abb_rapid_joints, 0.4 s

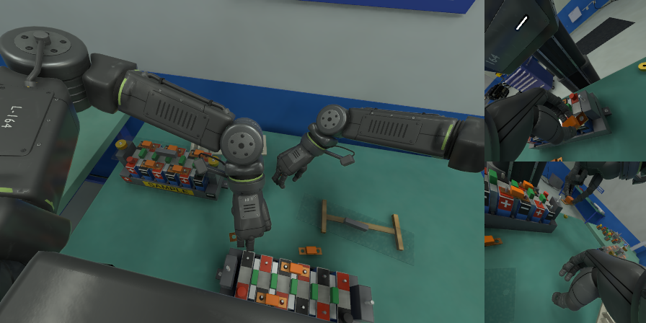R joints 86 28 -112 86 128 -57 -84, 448 -46 940, -1 -2 -100, -56 83 -1, 27, tips 13 19 104, 20 59 105, 5 59 105, -9 34 55, -18 33 50. L joints 95 31 -110 126 121 -61 -79, 260 42 1018, 0 0 -100, 94 35 0, 13, tips 13 -26 105, 20 -52 105, 5 -52 106, -9 -36 47, -18 -35 43. Torso joints 809. Base. Head 12 55. Camera 125 15 1469, 56 12 -82, 21 -98 0
T_ROB_R: MoveAbsJ [85.7,28.0,-111.7,86.2,128.1,-56.8,-84.1], vmax, fine, tool0;
T_ROB_R: g_MoveTo 27.2;
T_ROB_R: Set_thumb [12.7,19.3,104.4];
T_ROB_R: Set_index [20.3,59.2,105.4];
T_ROB_R: Set_middle [5.4,59.1,104.7];
T_ROB_R: Set_ring [-8.6,34.2,55.2];
T_ROB_R: Set_little [-18.2,33.0,49.8];
T_ROB_L: MoveAbsJ [94.6,30.6,-110.0,125.6,120.6,-61.4,-79.1], vmax, fine, tool0;
T_ROB_L: g_MoveTo 13.4;
T_ROB_L: Set_thumb [12.6,-26.0,104.8];
T_ROB_L: Set_index [19.7,-52.2,105.3];
T_ROB_L: Set_middle [5.4,-51.8,105.7];
T_ROB_L: Set_ring [-8.8,-36.0,46.7];
T_ROB_L: Set_little [-18.3,-34.7,42.6];
Set_torso [809.5];
Set_base [0.0,0.0,0.0];
Set_head [12.1,54.9];

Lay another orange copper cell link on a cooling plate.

T_ROB_R: MoveAbsJ [81.2,22.0,-109.8,68.3,130.9,-51.5,-79.2], vmax, fine, tool0;
T_ROB_R: g_MoveTo 27.4;
T_ROB_R: Set_thumb [12.8,19.1,104.4];
T_ROB_R: Set_index [20.2,59.3,105.4];
T_ROB_R: Set_middle [5.4,59.1,104.6];
T_ROB_R: Set_ring [-8.7,34.4,55.3];
T_ROB_R: Set_little [-17.5,33.2,49.4];
T_ROB_L: MoveAbsJ [92.2,17.2,-108.6,122.0,120.5,-66.3,-86.1], vmax, fine, tool0;
T_ROB_L: g_MoveTo 0.5;
T_ROB_L: Set_thumb [13.1,-40.1,100.7];
T_ROB_L: Set_index [18.9,-46.6,103.5];
T_ROB_L: Set_middle [5.0,-43.9,102.6];
T_ROB_L: Set_ring [-8.5,-35.8,46.8];
T_ROB_L: Set_little [-18.0,-34.7,42.6];
Set_base [-0.1,0.0,0.0];
Set_head [12.2,54.9];
